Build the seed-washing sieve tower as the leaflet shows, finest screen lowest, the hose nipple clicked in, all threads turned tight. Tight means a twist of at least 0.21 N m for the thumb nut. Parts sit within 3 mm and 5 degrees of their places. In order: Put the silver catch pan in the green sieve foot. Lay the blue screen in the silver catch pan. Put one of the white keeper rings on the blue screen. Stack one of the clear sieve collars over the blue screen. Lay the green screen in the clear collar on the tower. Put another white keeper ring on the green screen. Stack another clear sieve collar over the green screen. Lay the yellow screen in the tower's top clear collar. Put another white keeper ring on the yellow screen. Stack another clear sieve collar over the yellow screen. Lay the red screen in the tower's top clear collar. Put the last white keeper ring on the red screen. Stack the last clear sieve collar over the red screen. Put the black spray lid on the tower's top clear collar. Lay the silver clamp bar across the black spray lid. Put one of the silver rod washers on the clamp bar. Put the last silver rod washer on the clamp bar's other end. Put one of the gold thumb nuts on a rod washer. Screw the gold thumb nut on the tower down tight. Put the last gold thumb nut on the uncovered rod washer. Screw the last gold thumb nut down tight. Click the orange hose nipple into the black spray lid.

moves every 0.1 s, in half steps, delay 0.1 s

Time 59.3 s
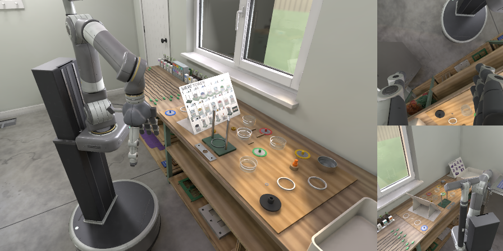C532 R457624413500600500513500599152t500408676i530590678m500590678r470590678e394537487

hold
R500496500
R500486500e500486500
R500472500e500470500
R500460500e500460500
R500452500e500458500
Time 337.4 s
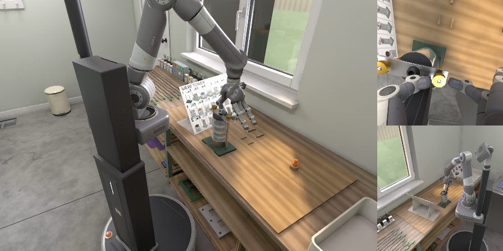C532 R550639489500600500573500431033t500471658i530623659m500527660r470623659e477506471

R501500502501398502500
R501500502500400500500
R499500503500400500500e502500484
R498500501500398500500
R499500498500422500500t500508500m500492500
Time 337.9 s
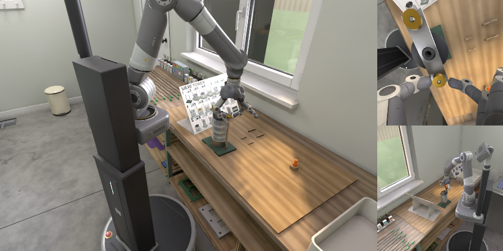C532 R551639490500600500598500522033t500471658i530623658m500527660r470625657e478507469

R500500500500462500500t500502500i500501499m500497499r500499500
Rt500506498i500499501m500490496r500495504
Rt500498500i500502498m500495500r500501500
Rt500499500m500500501
Rt500505498i500500499m500492497r500498502
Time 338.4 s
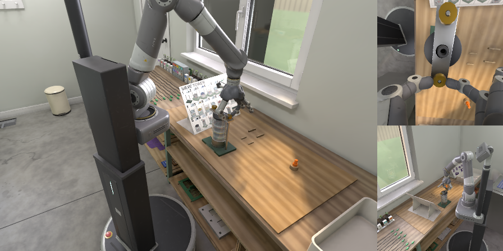C532 R550639489500600500583500555024t500474657i530622659m500521659r470622659e478507467

R498500501t500512494i500496503m500484491r500493506
R500500500501522502500t500515493i500493506m500479488
R500500500500564500500i500493505r500492506
R499500498500592500500t500515493i500495504m500478488r500492506
R499500498500600500500i500495503m500477488r500492506
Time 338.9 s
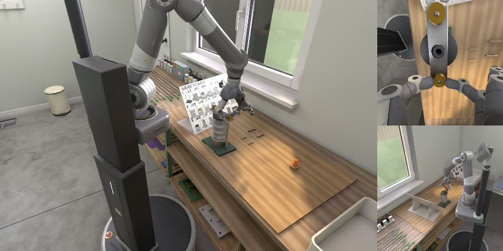C532 R550639489499600500590501543021t500475657i530615666m500520659r470618663e478507468

R499500498500602500500i500494504r500492505
R499500498500602500500r500492505
R499500498500602500500i500494503r500492505
R499500498500602500500r500492505
R499500498500602500500e498500504
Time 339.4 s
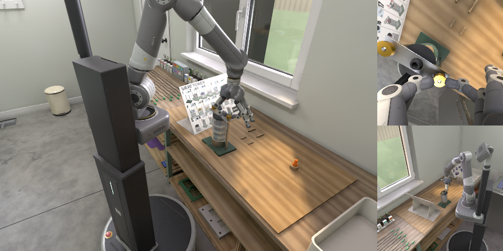C532 R550639489500600501582501443021t500476658i530606671m500520659r470605672e477506472

R499500498500602500500t500515492i500495503m500477487r500497501
R497500499498602501500i500494503r500499500
R497500499498600501500
R497500499500600500500r500497501
R497500499500598500500i500497501
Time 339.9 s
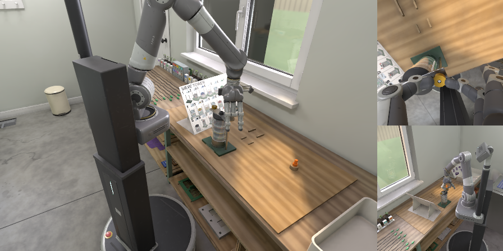C532 R550639489500600500499500400021t500476658i530598675m500520660r470599674e476506474

R497500499500596500500
R497500499500598500500r500498501
R498500501500586500500
R498500501498556501500e502500499
R497500499498528501500t500509496m500485493
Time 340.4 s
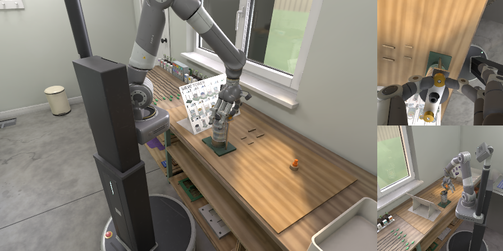C532 R550639489501600500421501439021t500476658i530595676m500520660r470596676e475506476

Rt500502499m500497499r500501500
R499500498500496500500t500499500m500501500
R499502498500490500500t500497500m500503500
R500502500500474500500t500496500m500504500
R500500500500440500500t500495500i500506497m500506500r500505497
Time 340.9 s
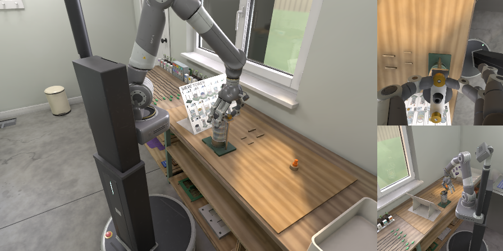C532 R550639489500600500415500447024t500474658i530595676m500521660r470596676e475506476

R500500500500412500500i500516491r500515492
R502500499500404500500i500520488r500521487
R502500499500402500500t500501500i500520488r500520486
R502500499500402500500t500501500i500515489
R502500499501400502500i500510492r500508493
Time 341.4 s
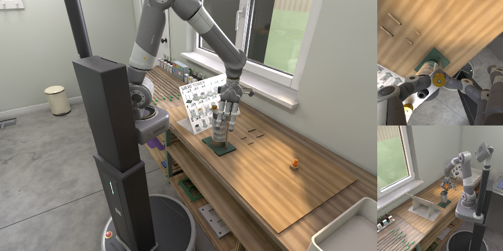C532 R550639489500600500467500406034t500469658i530611667m500527660r470613667e476506474

R503500501501398502500i500506495r500508493
R503500501500400500500e504500485
R501498502502400499500r500507494
R500498500502398499500r500506494
R501500502500398500500r500503497
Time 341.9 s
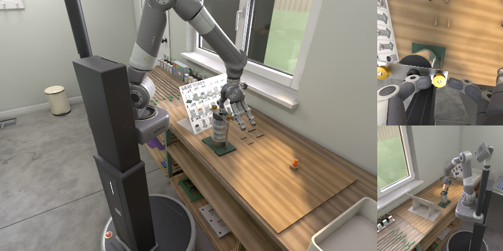C532 R550639489500600500566500425033t500470658i530624657m500527660r470619662e477506471

R501500502500400500500r500505496
R501500502500400500500
R499500503500400500500r500505496
R499500503500400500500r500504496
R500500500500408500500t500505500m500495500r500502498e504502485
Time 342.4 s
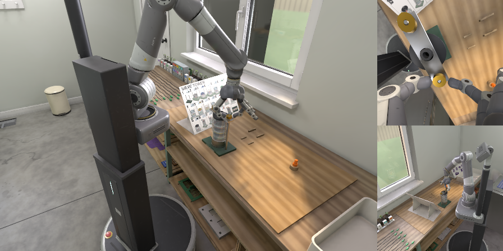C532 R550639489500600500599500512033t500470658i530624657m500527660r470622659e477506469

R500500500500446500500t500510500
R499500498500482500500t500510500m500495500
Rt500498500m500495500
Rt500497499m500499499
Rt500503497i500496503m500489495r500496503
